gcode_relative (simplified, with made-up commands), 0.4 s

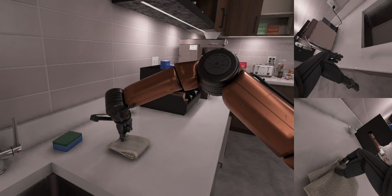R 324 -682 27, -3 -5 -100, -40 -91 6, 7, tips 13 25 105, 13 52 106, 5 37 62, -8 33 55. L 537 51 121, 0 0 -100, -100 0 0, 81, tips 13 10 103, 18 -89 104, 3 -89 105, -11 -90 102. Camera 417 -61 372, -28 -92 -28, -96 28 3

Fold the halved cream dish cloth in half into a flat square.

T1 G91 G1 X-1.3 Y-3.2 Z0.2 A0.0 B0.0 C0.0 S0.0
T1 M100 (thumb) 0.1 6.2 -0.8
T1 M100 (index) 0.8 -5.4 -0.7
